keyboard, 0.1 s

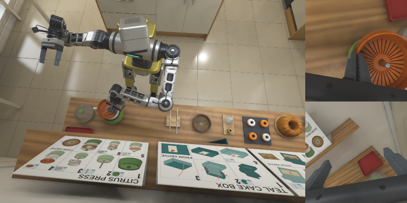R -541 734 462, -21 33 -92, -89 32 32, 110. L -254 1046 276, -20 91 -36, -88 0 48, 3. Base. Camera 1222, 0 95 32, 100 0 0

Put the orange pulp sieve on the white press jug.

L> f3 x3
